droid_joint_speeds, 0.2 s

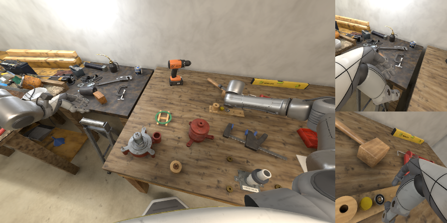R joints 46 67 -71 91 38 -76 114, 655 -524 78, 0 0 -100, 43 -90 0, 26, tips 15 22 122, 17 80 124, 7 47 80, -11 44 72. L joints 31 90 -38 117 -121 34 -89, 580 321 266, 27 -58 -77, -91 -42 0, 34, tips 14 -26 134, 26 -76 135, 7 -76 136, -11 -43 71. Torso joints 894. Base. Camera 133 -10 689, 65 -9 -76, -14 -99 0

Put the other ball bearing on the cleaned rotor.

[-0.11, -0.16, -0.03, -0.21, -0.13, 0.14, 0.04, 0.75, 0.000, 0.000, 0.000, 0.000, 0.000, 0.000, 0.000, 0.000, 0.000, 0.000, 0.000, 0.000, 0.00, 0.00, 0.00, 0.00, 0.00, 0.00, 0.00, 0.68, 0.000, 0.000, 0.000, 0.000, 0.000, 0.000, 0.000, 0.000, 0.000, 0.000, 0.000, 0.000, 0.000, 0.000, 0.000, 0.00]
